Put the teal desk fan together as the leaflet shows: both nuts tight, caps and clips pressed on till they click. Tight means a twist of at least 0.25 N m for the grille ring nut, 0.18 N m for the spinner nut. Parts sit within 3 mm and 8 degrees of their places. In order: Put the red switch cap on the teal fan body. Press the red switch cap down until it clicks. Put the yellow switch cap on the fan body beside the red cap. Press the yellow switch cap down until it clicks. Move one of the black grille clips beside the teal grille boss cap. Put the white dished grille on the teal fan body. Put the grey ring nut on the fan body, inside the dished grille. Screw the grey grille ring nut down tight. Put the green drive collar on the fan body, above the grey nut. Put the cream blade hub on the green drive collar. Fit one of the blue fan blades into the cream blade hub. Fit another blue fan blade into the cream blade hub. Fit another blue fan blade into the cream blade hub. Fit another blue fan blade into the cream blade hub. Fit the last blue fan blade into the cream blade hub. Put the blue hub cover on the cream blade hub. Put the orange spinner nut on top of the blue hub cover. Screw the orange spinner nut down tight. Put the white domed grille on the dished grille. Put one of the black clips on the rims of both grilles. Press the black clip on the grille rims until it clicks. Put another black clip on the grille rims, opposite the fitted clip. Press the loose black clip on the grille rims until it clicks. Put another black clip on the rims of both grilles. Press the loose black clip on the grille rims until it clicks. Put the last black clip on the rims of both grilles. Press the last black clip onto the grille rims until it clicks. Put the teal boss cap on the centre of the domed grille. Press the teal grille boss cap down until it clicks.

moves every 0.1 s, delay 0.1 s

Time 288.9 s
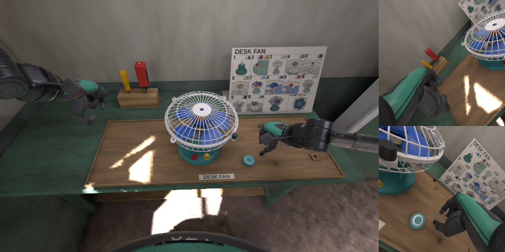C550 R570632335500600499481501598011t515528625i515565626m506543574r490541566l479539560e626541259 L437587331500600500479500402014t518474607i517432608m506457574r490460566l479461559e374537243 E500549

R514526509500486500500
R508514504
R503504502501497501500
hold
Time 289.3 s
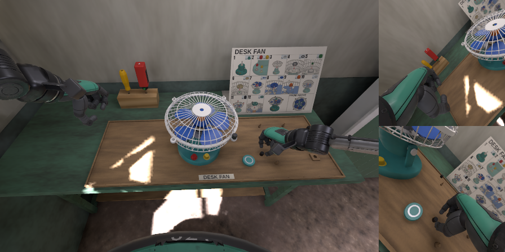C550 R574639337500600500469500595011t515528625i515565626m506543574r490541566l479539560e625541261 L437587331500600500479500402014t518474607i517432608m506457574r490460566l479461559e374537243 E500549

hold
R500506499
R500512499t500504500i500497500
R500515500t500507500i500494500
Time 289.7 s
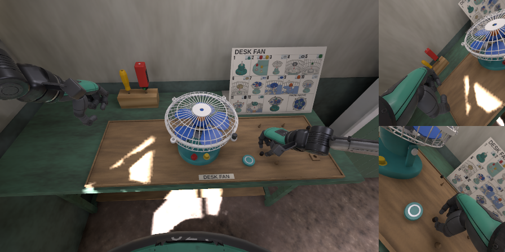C550 R574641337500600500468500595010t515529625i515565626m506543574r490541566l479539560e625542262 L437587331500600500479500402014t518474607i517432608m506457574r490460566l479461559e374537243 E500549

R499512501
R499507500t500506500i500494500
R500503499t500501500i500497500
Rt501505498i501494498m500500499r500500499l500500499
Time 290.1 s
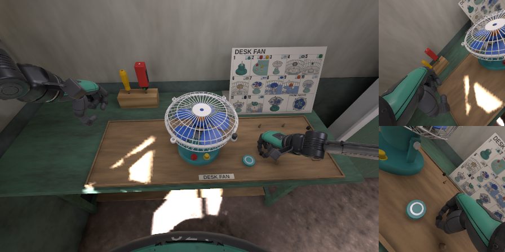C550 R574645337500600500468500595003t515534625i515560626m506543574r490541566l479539560e624544263 L437587331500600500479500402014t518474607i517432608m506457574r490460566l479461559e374537243 E500549

Rt501506497i501493497m500500497r500500497l500500497
Rt501509498i501492498
Rm500500497r500500497
R500498500t501508498m500500497r500500497l500500498
